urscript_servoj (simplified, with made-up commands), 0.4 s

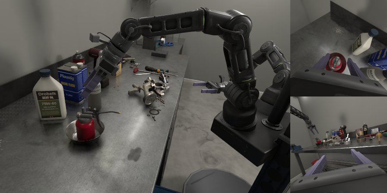R joints 31 54 13 117 75 64 8, 463 5 904, 23 97 2, 97 -23 1, 95. L joints 72 4 7 79 -14 43 9, 265 805 1119, 18 55 -81, 95 -32 0, 68. Torso joints 545. Camera -344 930 1426, 75 -46 -47, -48 -87 8
right: servoj([0.5382, 0.9369, 0.2222, 2.0432, 1.3054, 1.1172, 0.1321])
right: rq_move(34)
left: servoj([1.2609, 0.0639, 0.1153, 1.3808, -0.2418, 0.7575, 0.1488])
left: rq_move(98)
set_torso([0.545])

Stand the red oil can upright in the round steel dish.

left: servoj([1.2448, 0.0303, 0.1136, 1.3080, -0.2302, 0.8669, 0.1348])
